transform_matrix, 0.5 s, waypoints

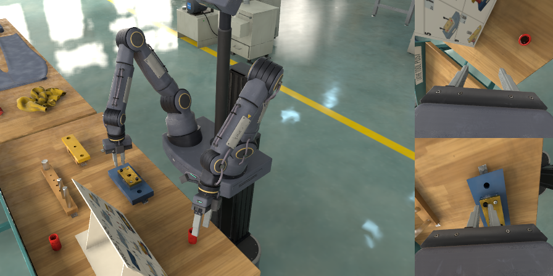R 386 -183 102, 5 1 -100, -96 26 -4, 18. L 398 363 181, 38 18 -91, -84 -33 -42, 70. Base. Camera 911 948 1087, -55 -60 -58, -75 66 2
right matrix: -0.260 -0.964 0.050 0.386 -0.965 0.261 0.014 -0.183 -0.026 -0.045 -0.999 0.102; gripper: 0.018
left matrix: 0.376 -0.844 0.381 0.398 -0.926 -0.331 0.180 0.363 -0.026 -0.421 -0.907 0.181; gripper: 0.070
base: 0.000 0.000 0.000

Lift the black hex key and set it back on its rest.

right matrix: -0.104 -0.942 0.318 0.370 -0.975 0.161 0.156 -0.310 -0.198 -0.294 -0.935 0.074; gripper: 0.015
left matrix: 0.376 -0.844 0.382 0.398 -0.926 -0.331 0.181 0.363 -0.026 -0.421 -0.906 0.181
